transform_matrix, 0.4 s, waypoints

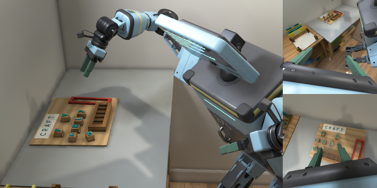R 464 -532 251, 54 -6 -84, -11 -99 -1, 48. L 352 310 331, 18 -76 -62, -97 -3 -24, 110. Base. Camera 1004 1005 993, -41 -78 -47, -88 48 -4
right matrix: 0.834 -0.113 0.540 0.464 -0.098 -0.994 -0.056 -0.532 0.543 -0.006 -0.840 0.251; gripper: 0.048
left matrix: -0.165 -0.970 0.180 0.352 -0.647 -0.031 -0.762 0.310 0.744 -0.242 -0.622 0.331; gripper: 0.110
base: 0.000 0.000 0.000

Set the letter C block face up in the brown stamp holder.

right matrix: 0.825 0.304 0.476 0.472 0.263 -0.953 0.153 -0.555 0.500 -0.001 -0.866 0.191
left matrix: -0.165 -0.970 0.179 0.352 -0.647 -0.031 -0.762 0.310 0.744 -0.242 -0.623 0.331
